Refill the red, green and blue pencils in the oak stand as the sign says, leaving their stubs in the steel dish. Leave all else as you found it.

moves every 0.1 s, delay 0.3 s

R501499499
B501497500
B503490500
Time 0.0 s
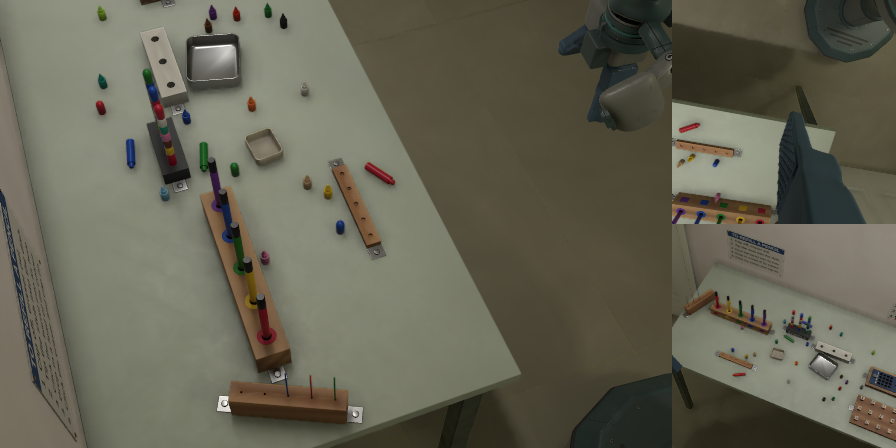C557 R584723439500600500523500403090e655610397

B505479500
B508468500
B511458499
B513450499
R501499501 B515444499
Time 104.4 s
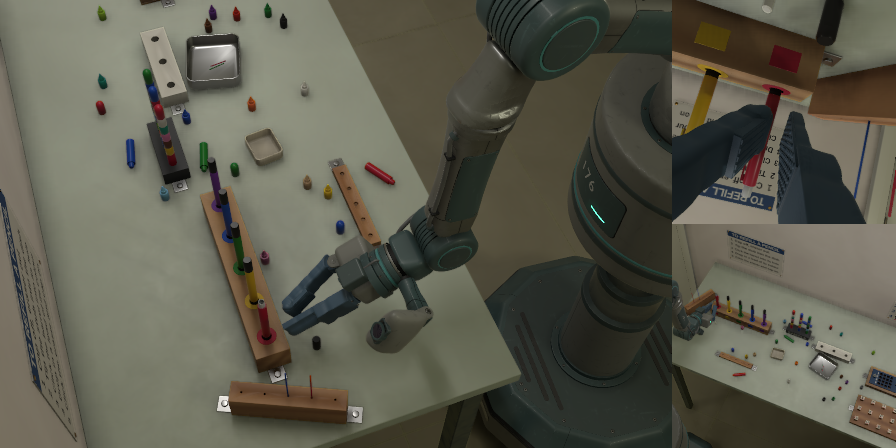C557 R481783395416546471532500405011e553662422

R512467464502500495500
R510474465502499496500
R505485471501499496500
R498495477500500497500
R494502485500500498500
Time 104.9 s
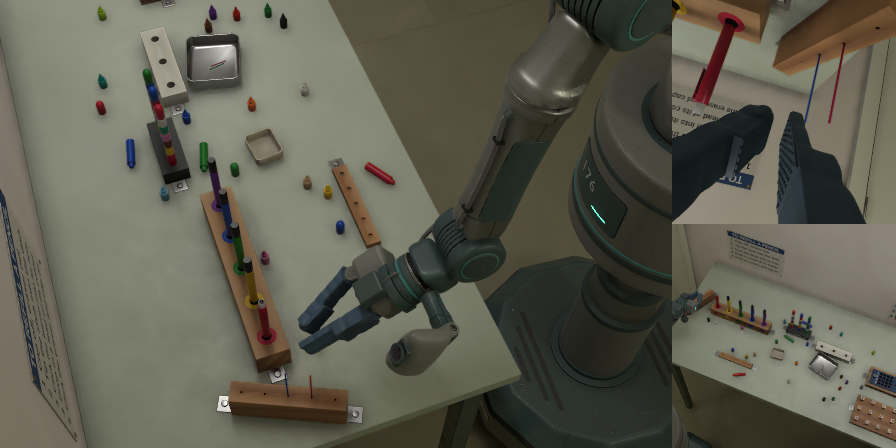C557 R487767379419553473532501405011e568646417

R493506492
R495504497
hold
hold
hold
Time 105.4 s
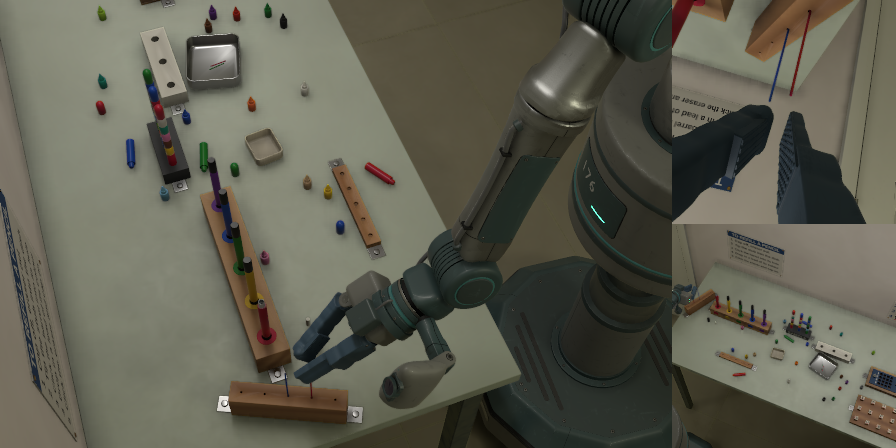C557 R485767369421556474532500405011e572646413

hold
R500505501
R500512501
R500517501
R501518502
R501514502
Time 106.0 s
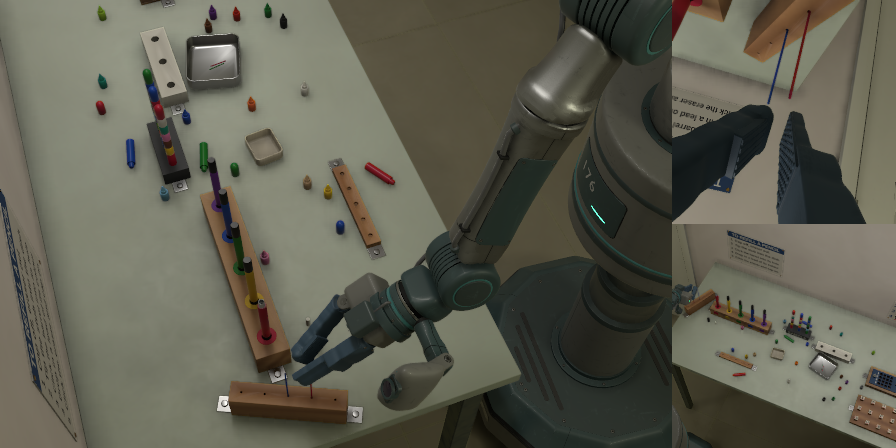C557 R485768369421556473532500405011e571647413

R500510503
R500503503
R500501503
hold
R500499502
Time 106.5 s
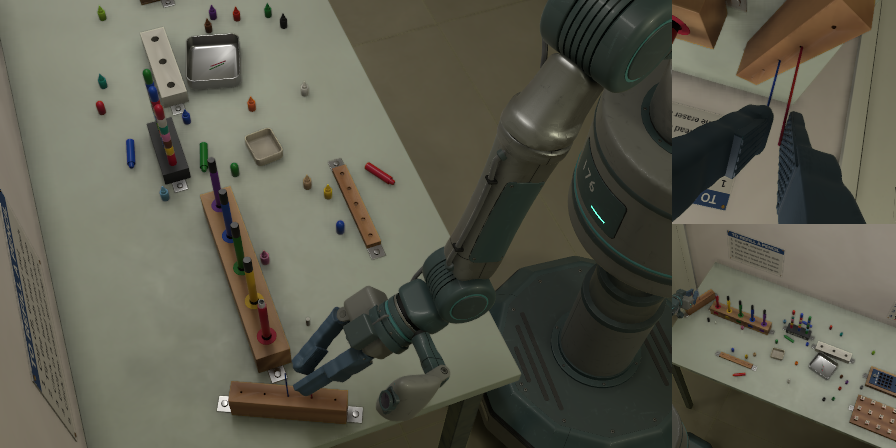C557 R485777369421556473532500405011e567653410

R501498502500500500489
hold
hold
hold
hold
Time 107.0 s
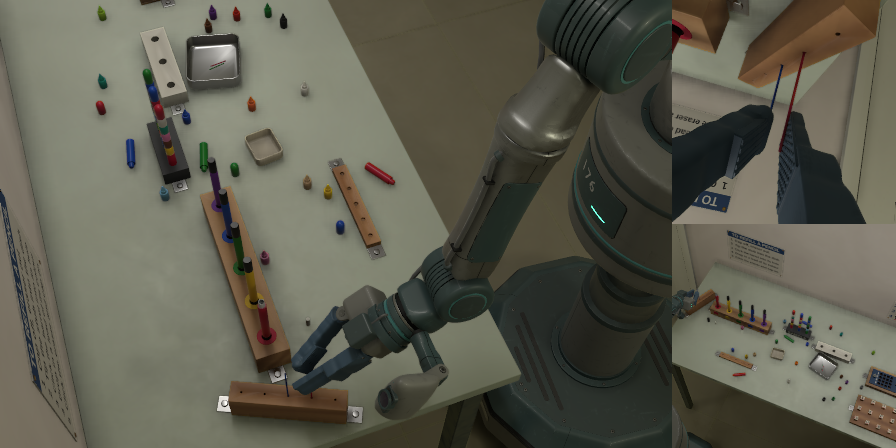C557 R485777370421556473532500405011e567654410

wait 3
R500496501
R500493501
R501489501
R501486501
R501483501
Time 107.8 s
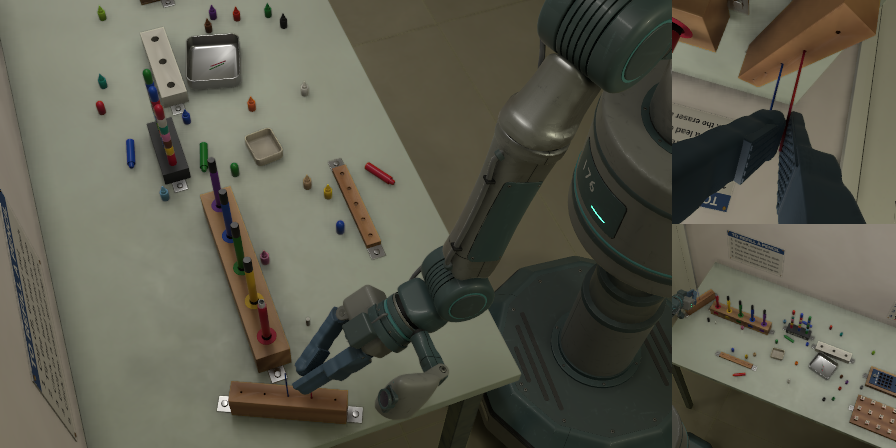C557 R485776370422556473532500405002e567653411

R501482501
R501482501
R501481501
R500481501
R500479501
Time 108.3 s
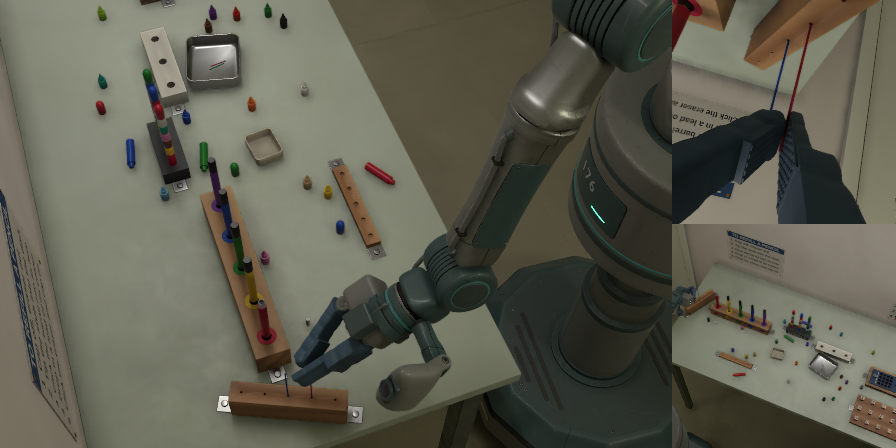C557 R485769370421556473532500405002e569648412

R500473502
R499466505
R494459511
R489455518
R483458526
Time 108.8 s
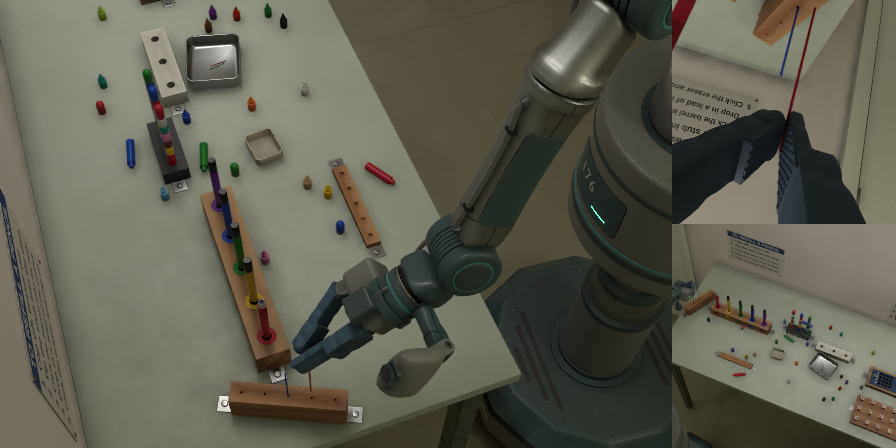C557 R484756371421556473532500405002e576639418

R479464534
R477473537
R477479537
R481488531
R485495525
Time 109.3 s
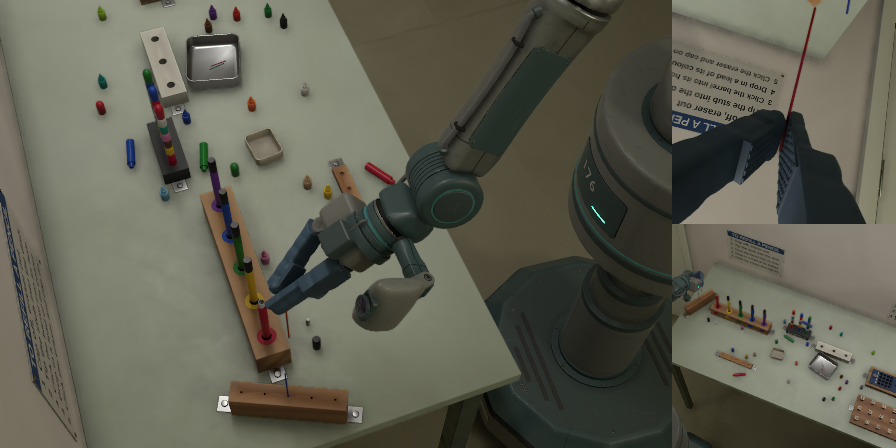C557 R476739382422556473532500405002e580629429

R491501515
R496504508
R500504503
hold
hold
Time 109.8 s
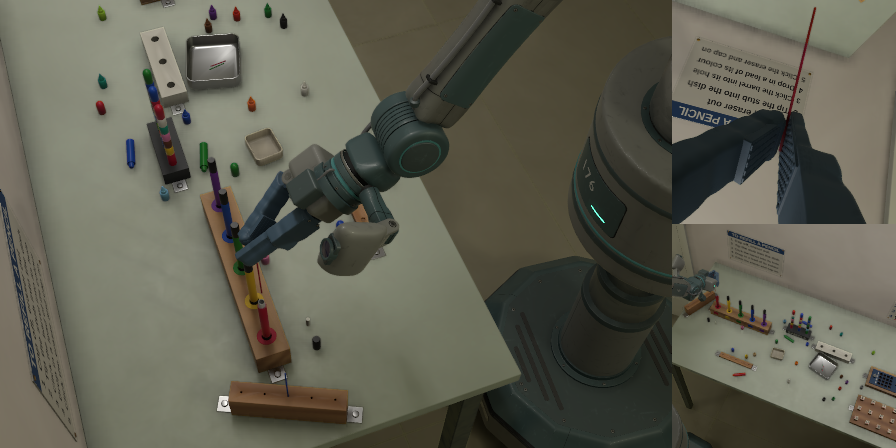C557 R469735395422556473533500405002e578628437

hold
R500500500
R500502501499500500500
R500504501
R500504501
R500504501
R501504501
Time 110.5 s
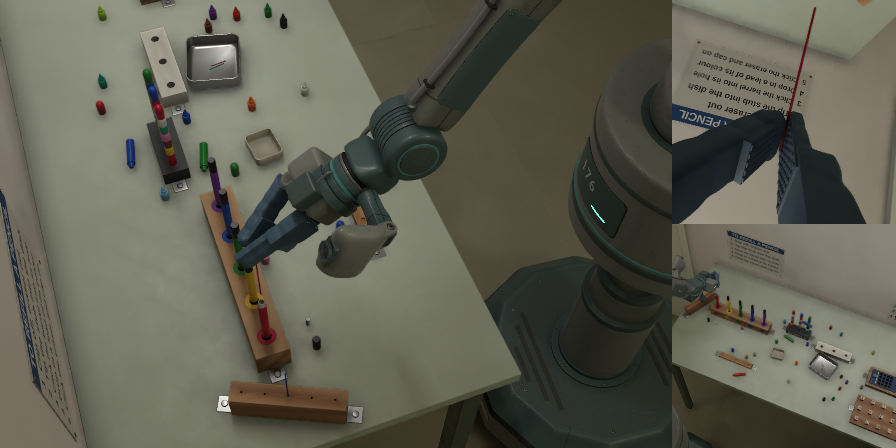C557 R468737395422556473532499405002e577629437

R501504501
R501504500
R501504500
R501504500
R501503501
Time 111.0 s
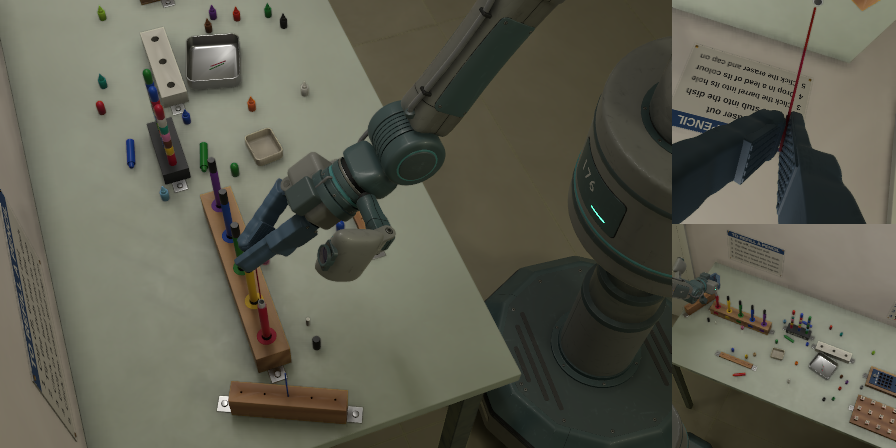C557 R468740395422556473532499405002e575630437

R501503501
R501504501
R501505501
R501504501
hold
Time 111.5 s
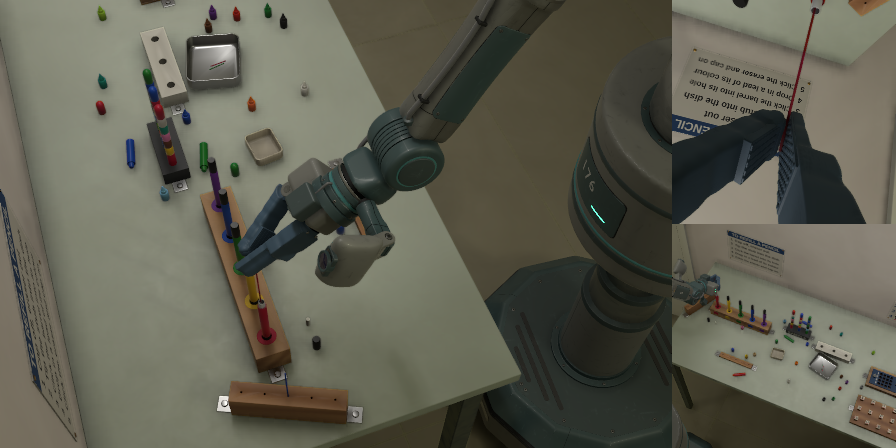C557 R468743395422556473532499405002e574632436

hold
hold
R501501500
R501504500
R501510500
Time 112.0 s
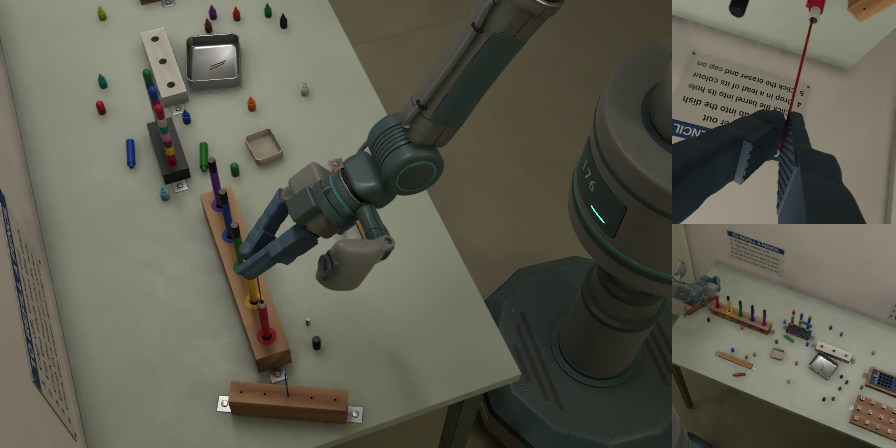C557 R468745395422556473532499405002e573633436

R501515501
R501522501
R501525501
R501527500
R501525500
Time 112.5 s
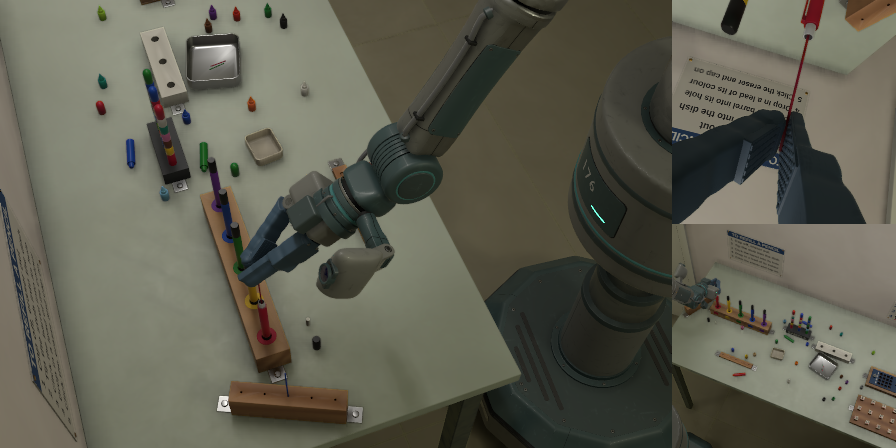C557 R468750395422556473532499405002e570635434

R501520501
R502514501
R502506501
hold
hold
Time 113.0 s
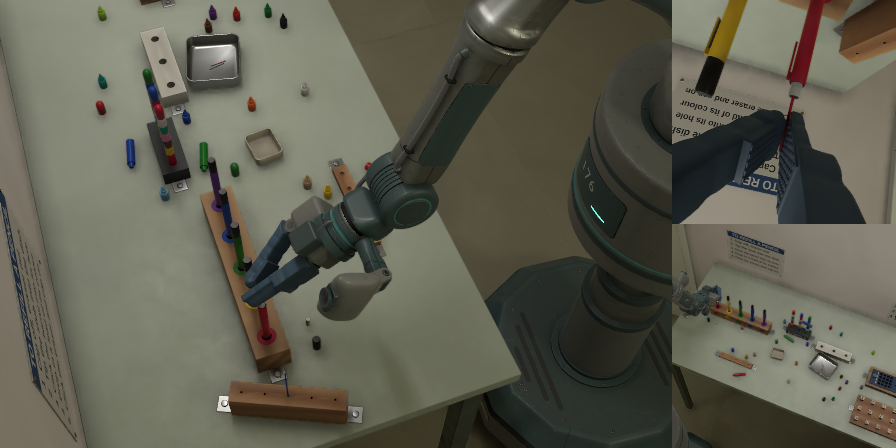C557 R468763395422556473532499405002e563643431

R500498501500500500510
R500499501500500500505
R501499501
hold
hold
hold
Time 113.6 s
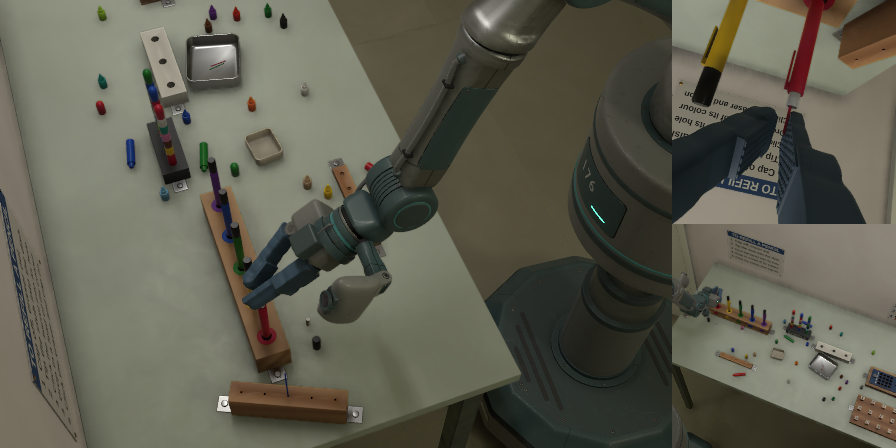C557 R468764395422556473532499405015e562645431

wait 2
R501498500
R501496500
R503494499
R508492500
R513492502
R518494505
R521497508499500500504
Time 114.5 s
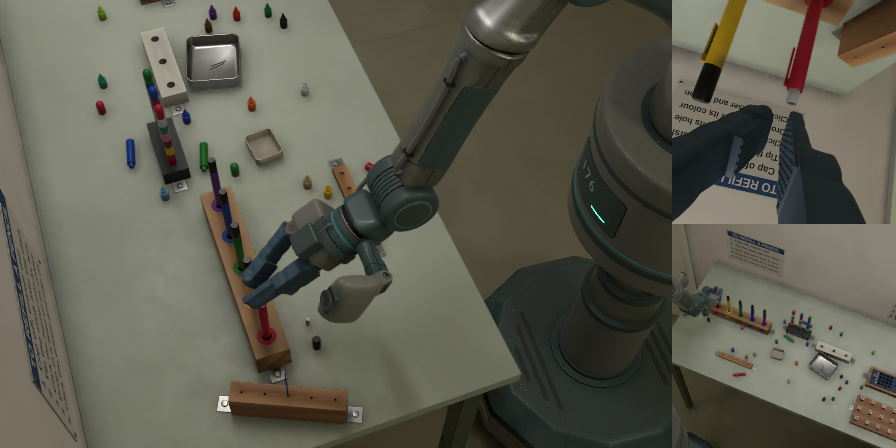C557 R469763395422556473532499405011e563644431

R521505510
R519515511
R514530512501500500500
R510541513
R507548512
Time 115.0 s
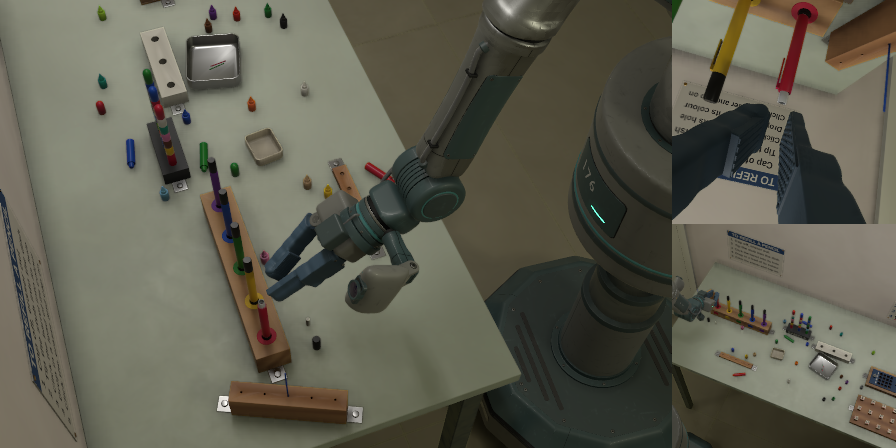C557 R478762397422556472532498405015e566640431

R505548510
R504542507
R502533504500501501500
R502521502
R502513501501500500500
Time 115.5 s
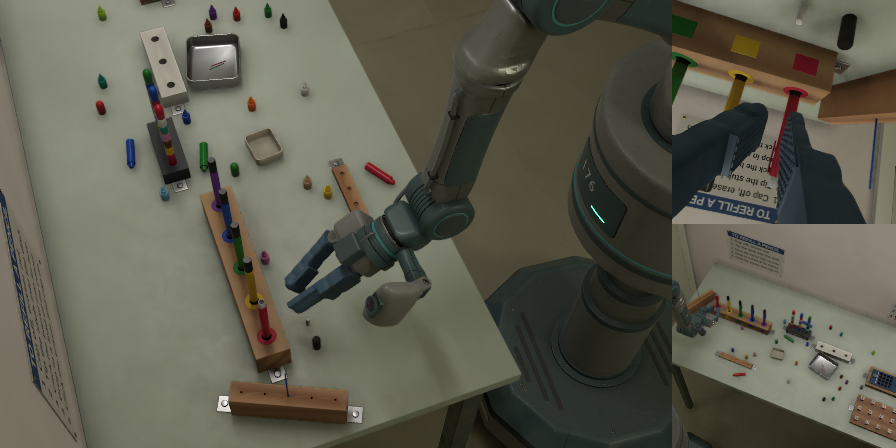C557 R482783402422556473533499405015e555654429

R501505501
hold
hold
hold
R501503500
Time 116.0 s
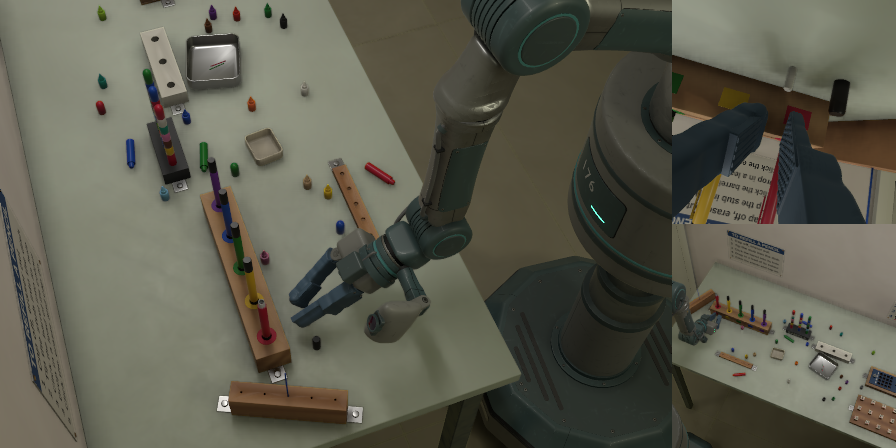C557 R483794403421556473532500405015e550665427

R501507501
R501511501
R500511501499500500500
R500509501
R500505502
R501502502
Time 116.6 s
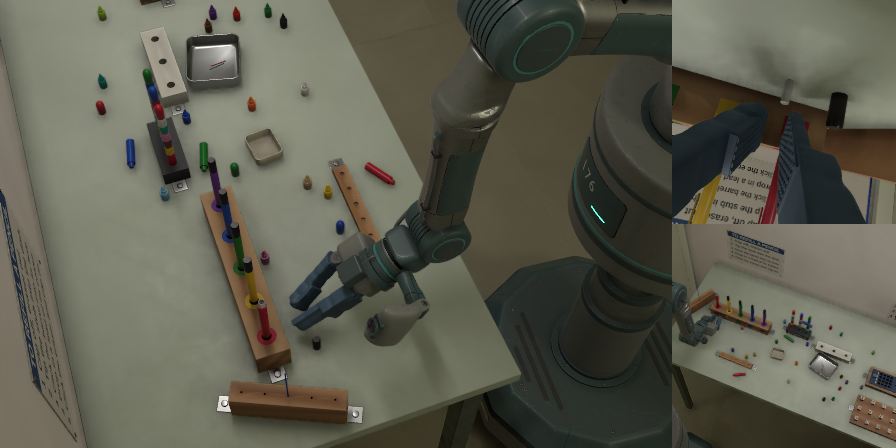C557 R483797404421556473532500405015e549667426

R501501503
hold
hold
hold
R501498500500500500485
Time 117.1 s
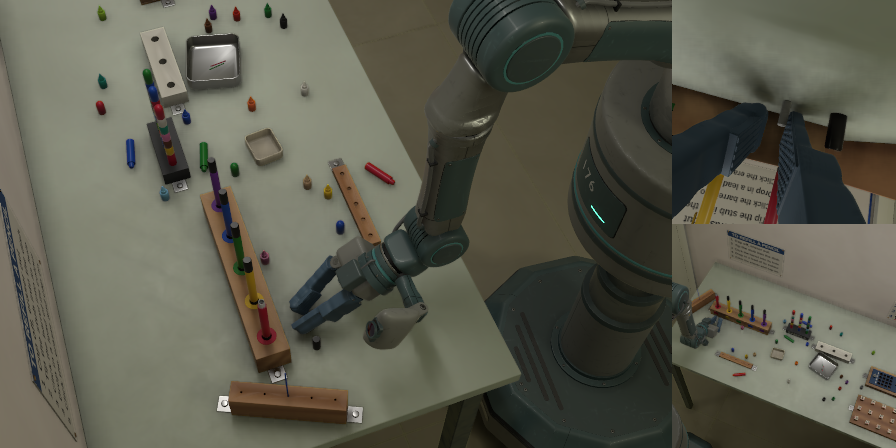C557 R483801404421556473532499405015e547671426

hold
hold
hold
hold
hold
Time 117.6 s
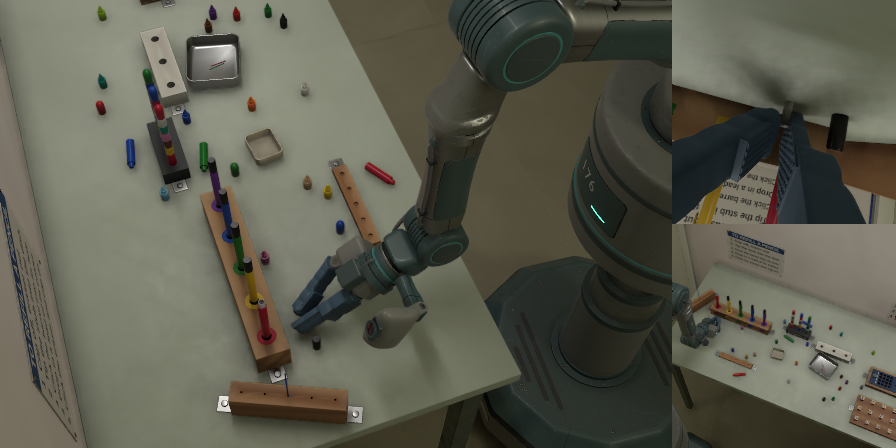C557 R483801404421556473532499405005e547670426

R500495501
R500490501
R501482501499500502500
R500474500498500505500
R498463499496500508500
R496453498494501510500
R494446496493501512500
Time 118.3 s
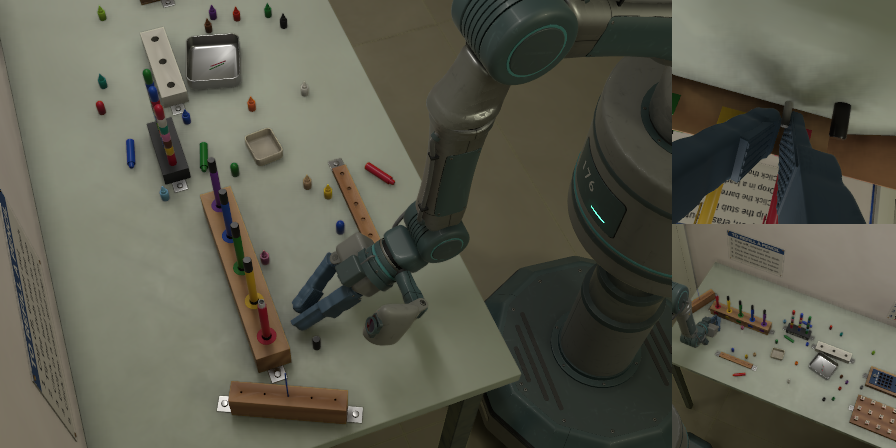C557 R483797404421555473532499405005e548668427

R491443493493500513500
R487448490493500512500
R483455488494500511500
R479469485496500508500
R479482484497500505500
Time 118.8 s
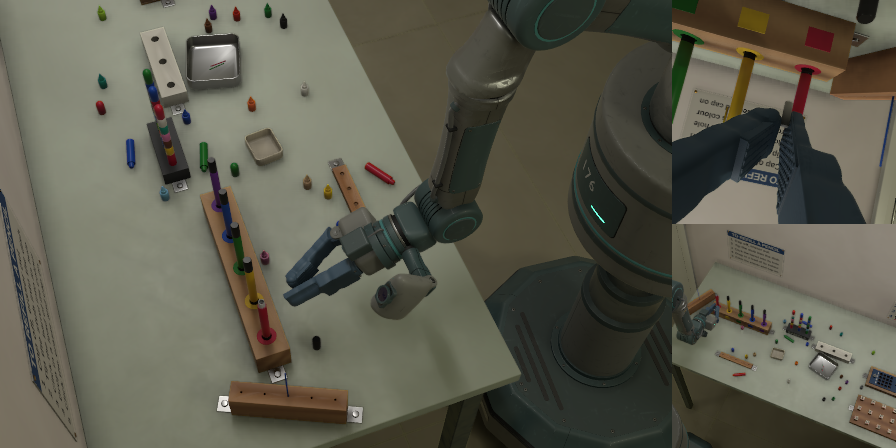C557 R480774403413537469532496405005e554656429

R483492487498500503500
R490497492
R496499497
hold
hold
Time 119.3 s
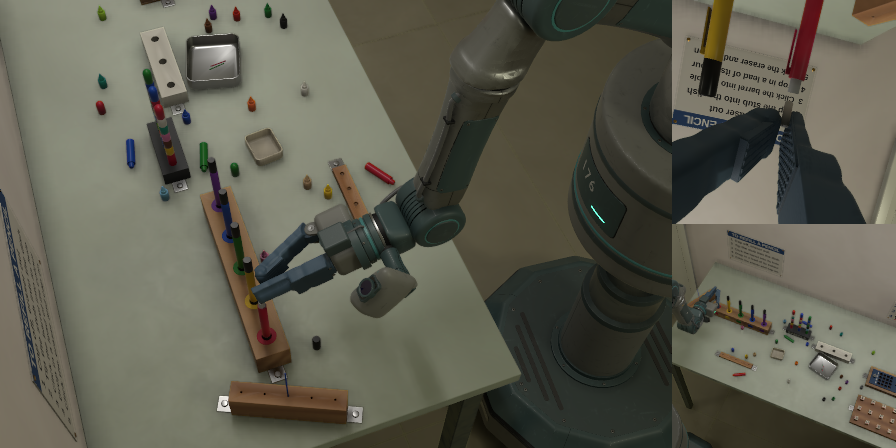C557 R470760395409524467532494406005e556653428

R502501501501500504500
R502503502501501508500
R502503502501501507500
R503501501
R503500502
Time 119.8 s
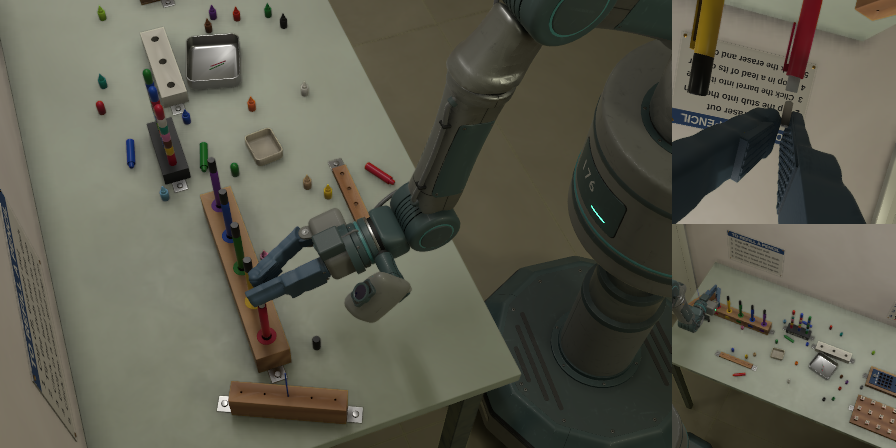C557 R469760394408522467533495406005e555655427

R503501502
R503501502500500499500
R502500501501500497500
R500500501503500492500
R498501500505499487500
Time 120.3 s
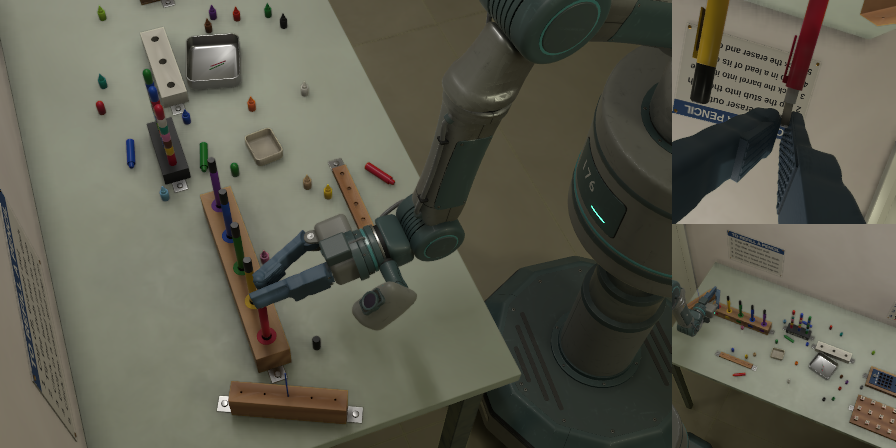C557 R470762395407517468532498405005e554659426

R498501500506499484500
R498501500506500482500
R498501499506500482500
R498501499506499483500
R499501500504499489500
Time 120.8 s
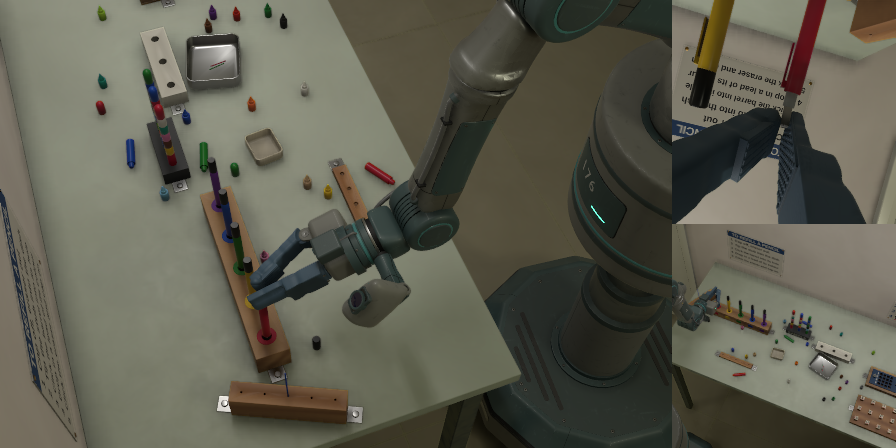C557 R469763395411534469532498405005e557652428

hold
hold
R501498501500500500500
hold
hold
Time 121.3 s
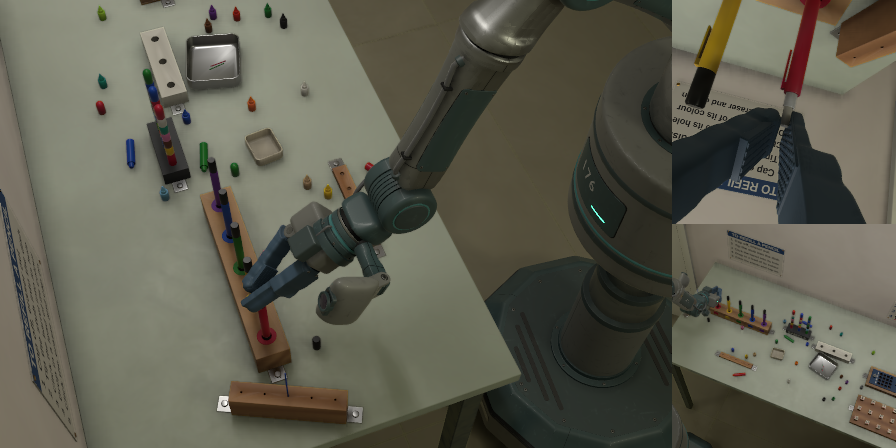C557 R468765394422556472532498405005e562645430

hold
R501501500
R501503500
R501503501
R501504501
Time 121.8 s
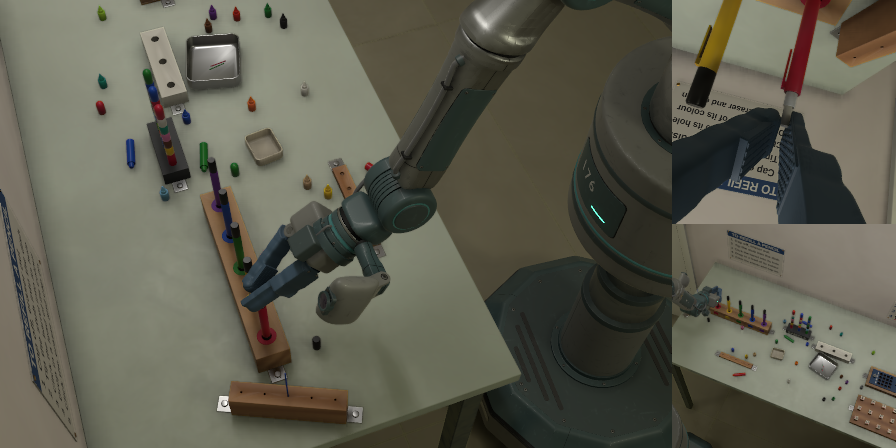C557 R468764394422556472532498405005e562645431

R501505501
hold
R501502501
R501500501
R501499501
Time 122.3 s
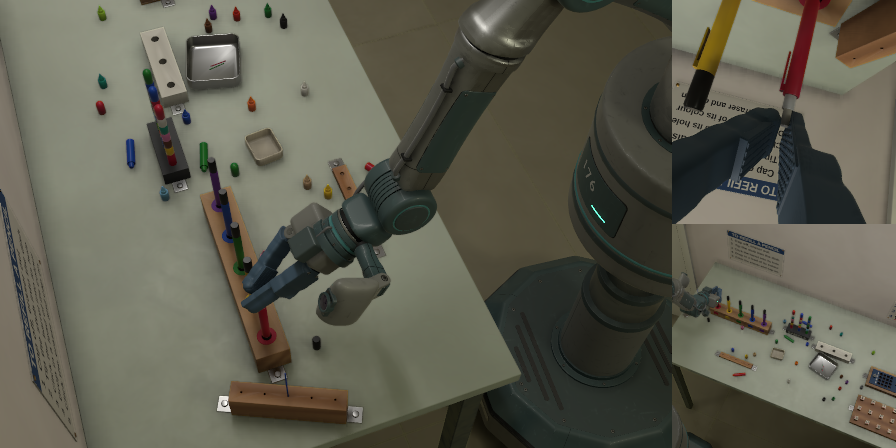C557 R468765394422555472532498405005e561646430

hold
hold
R501499501500500500510
hold
hold
hold
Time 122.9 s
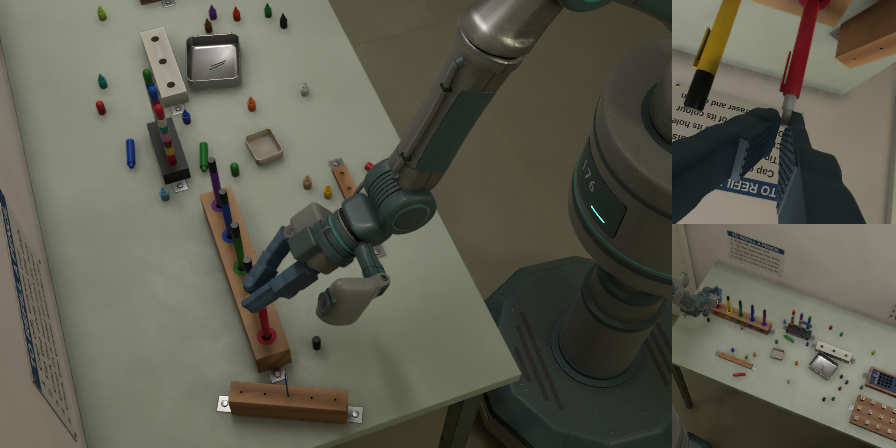C557 R468765394422556472532498405005e561645430

R501498500
R502498499
R505497499
R510497501
R515495504
R520494507
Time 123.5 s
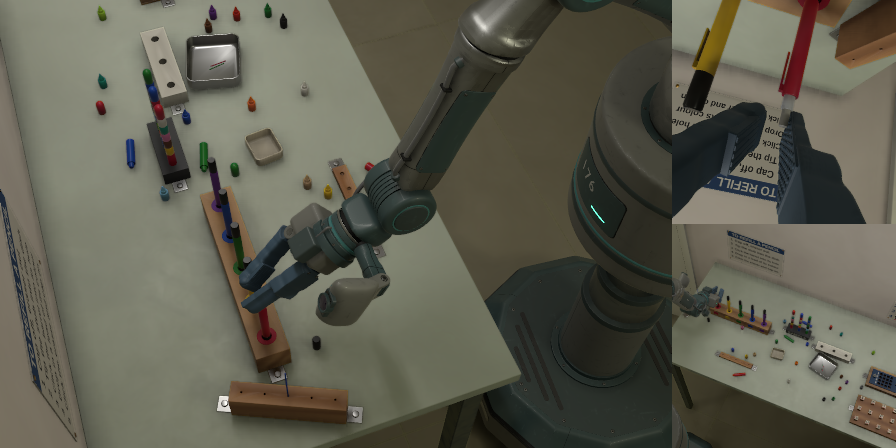C557 R468765394422556472532498405016e562645430

R523497508500500500506
R523505506
R522517502
R521530498501500501500
R518540495
